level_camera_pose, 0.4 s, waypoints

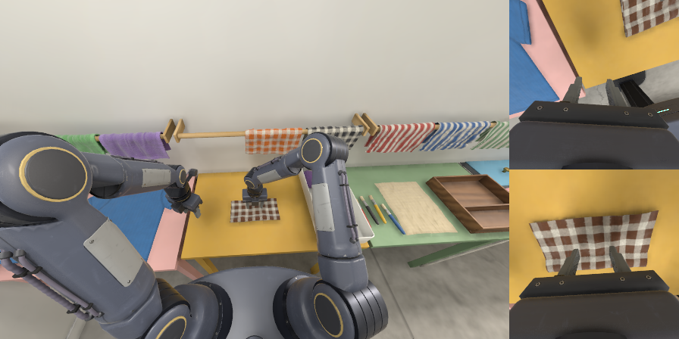R 1 757 422, 0 100 0, 100 0 6, 56. L -244 608 310, 0 100 0, 93 -1 -37, 45. Base. Head -3 49. Camera 804, 0 75 66, 100 0 0
R500689355500600500600500506056 L439652328500600500593499463045 B500500500 E500500

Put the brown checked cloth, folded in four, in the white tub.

R500698355500600500600500506056 E499500
